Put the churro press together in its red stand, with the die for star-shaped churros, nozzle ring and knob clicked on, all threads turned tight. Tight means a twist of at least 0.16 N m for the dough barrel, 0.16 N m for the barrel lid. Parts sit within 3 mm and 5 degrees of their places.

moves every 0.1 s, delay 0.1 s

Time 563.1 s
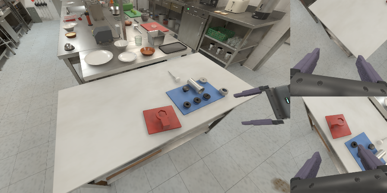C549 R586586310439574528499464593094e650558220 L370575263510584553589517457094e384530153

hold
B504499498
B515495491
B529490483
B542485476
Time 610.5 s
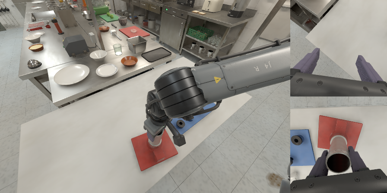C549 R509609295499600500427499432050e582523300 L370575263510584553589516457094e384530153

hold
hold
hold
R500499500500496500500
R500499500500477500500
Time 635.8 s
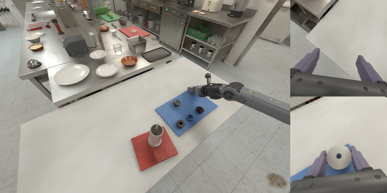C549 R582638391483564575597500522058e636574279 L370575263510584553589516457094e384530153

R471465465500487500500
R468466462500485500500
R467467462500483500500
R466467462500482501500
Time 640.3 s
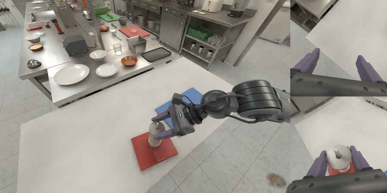C549 R506597295423564495494500600058e632568285 L370575263510584553589516457094e384530153

hold
hold
R500501499500499498500
R499502499501494491500
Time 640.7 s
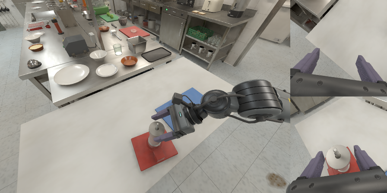C549 R506597295424565495493500600076e632568285 L370575263510584553589516457094e384530153

R499502499503487484500
R499502499505481478500
R500503498507478473500e439466543
R502504498509477472500e438448530
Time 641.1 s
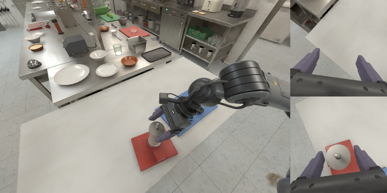C549 R506598294445582484471499596076e619564297 L370575263510584553589516457094e384530153

R504503500512478473500e442438515
R506503501514479475500e447436502
R505502501514480478500e452439492
R504501502512485484500e464454488
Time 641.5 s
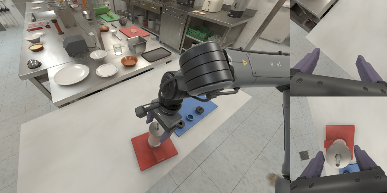C549 R508600294490599492438500578076e589533304 L370575263510584553589517457094e384530153

R503500502509490490500e476469489
R502500501504495495500
hold
hold
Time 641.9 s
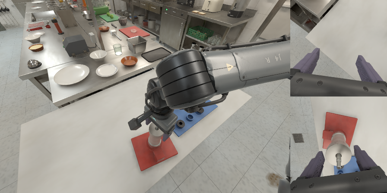C549 R509600295500600500431500572076e582525301 L370576263510584553589516457094e384530153

hold
R500500500500500500472
hold
hold
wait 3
